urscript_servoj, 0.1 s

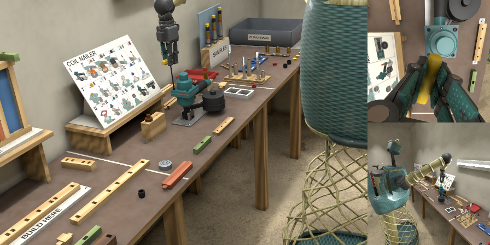R joints 128 33 46 101 119 66 165, 758 -162 292, 0 1 -100, -90 44 1, 17. Torso joints 655. Base. Camera 13 1521 845, 35 -84 -42, -93 -35 -9
servoj([2.2262, 0.5747, 0.8080, 1.7562, 2.0845, 1.1596, 2.8878])
rq_move(217)
set_torso([0.655])
set_base([0.000, 0.000, 0.0000])

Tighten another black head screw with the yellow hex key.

servoj([2.2051, 0.5983, 0.8521, 1.7594, 2.0529, 1.1896, 2.5968])
rq_move(255)
set_base([0.000, 0.000, -0.0001])
